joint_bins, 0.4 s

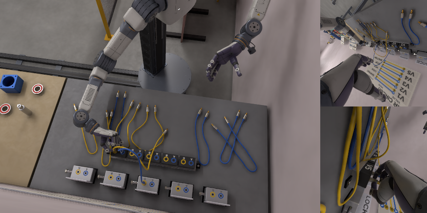R joints -19 45 60 64 109 -71 -156, 356 -756 63, 80 -47 -36, 51 86 0, 1, tips 15 36 105, 18 58 108, 6 45 63, -10 43 56, -22 42 51. L joints 116 5 -118 87 39 19 -42, 538 -247 331, 55 -84 2, 71 48 52, 96, tips 15 12 123, 21 -106 124, 4 -106 125, -13 -107 122, -28 -104 102. Torso joints 709. Base. Camera 680 -779 1184, -27 28 -92, 74 67 -1

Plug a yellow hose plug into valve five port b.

125 128 130 134 127 129 133 1 127 127 129 128 128 128 128 128 128 128 128 128 128 128 128 128 129 128 129 128 128 128 255 128 128 128 128 128 128 128 128 128 128 128 128 128 128 128 128 128 128 128
